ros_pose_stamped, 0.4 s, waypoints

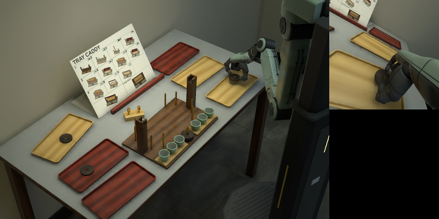R 471 -75 38, -2 12 -99, 98 17 0, 30, tips 21 23 132, 22 90 132, 8 53 79, -13 50 71. Base. Camera -998 1303 1524, 64 -41 -65, -55 -84 0
pose: {position: {x: 0.4714, y: -0.0746, z: 0.0380}, orientation: {x: -0.642, y: -0.765, z: -0.039, w: 0.046}}
gripper: {position: 0.0301}
thumb: {thumb_x: 0.0213, thumb_y: 0.0225, thumb_z: 0.1315}
index: {index_x: 0.0218, index_y: 0.0900, index_z: 0.1325}
middle: {middle_x: 0.0081, middle_y: 0.0535, middle_z: 0.0793}
ring: {ring_x: -0.0135, ring_y: 0.0501, ring_z: 0.0707}
base: {forward: 0.0000, left: 0.0000, turn_left: 0.000}

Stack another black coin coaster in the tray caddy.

pose: {position: {x: 0.4926, y: 0.0246, z: 0.0670}, orientation: {x: -0.641, y: -0.765, z: -0.040, w: 0.046}}
gripper: {position: 0.0156}
thumb: {thumb_x: 0.0219, thumb_y: 0.0275, thumb_z: 0.1306}
index: {index_x: 0.0225, index_y: 0.0855, index_z: 0.1314}
middle: {middle_x: 0.0081, middle_y: 0.0545, middle_z: 0.0759}
ring: {ring_x: -0.0135, ring_y: 0.0509, ring_z: 0.0681}
